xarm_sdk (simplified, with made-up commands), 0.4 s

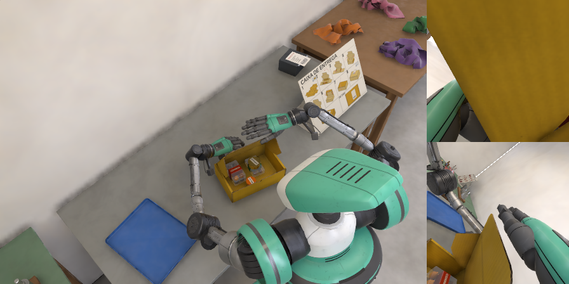R 478 -37 265, 27 57 -78, -5 82 58, 30, tips 55 104 75, 27 144 97, 5 154 102, -17 144 98, -39 120 89. L 603 27 58, 16 -44 -89, 6 90 -43, 96, tips 15 12 123, 21 -104 125, 4 -107 125, -13 -107 122, -28 -104 102. Base. Camera -280 434 1378, 59 -21 -78, -42 -90 -7
right.set_servo_cartesian([478.5, -36.8, 265.4, 143.5, 14.4, 173.0])
right.set_gripper_position(267)
right.move_thumb(55.0, 103.5, 74.5)
right.move_index(26.8, 143.7, 96.7)
right.move_middle(4.8, 153.7, 101.9)
right.move_ring(-17.3, 144.4, 97.6)
right.move_little(-39.3, 120.2, 88.7)
left.set_servo_cartesian([603.5, 27.4, 58.3, -154.0, 9.6, -179.3])
left.set_gripper_position(850)
left.move_thumb(14.8, 11.8, 123.0)
left.move_index(21.2, -103.8, 124.9)
left.move_middle(3.5, -106.6, 125.4)
left.move_ring(-12.8, -106.8, 121.8)
left.move_little(-27.9, -104.2, 102.3)
base.move(0.0, 0.0, 0.0)

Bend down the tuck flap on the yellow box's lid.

right.set_servo_cartesian([468.1, -1.7, 233.9, 142.8, 15.8, 173.6])
right.move_index(27.2, 143.5, 96.5)
right.move_ring(-17.3, 144.5, 97.5)
right.move_little(-39.8, 122.4, 85.7)
left.set_servo_cartesian([601.1, 27.0, 58.2, -154.0, 9.6, -179.4])
left.move_thumb(14.8, 12.1, 123.5)
left.move_index(21.2, -105.7, 124.8)
left.move_middle(3.6, -106.8, 125.4)
left.move_ring(-12.7, -106.5, 121.6)
left.move_little(-27.6, -103.8, 102.3)
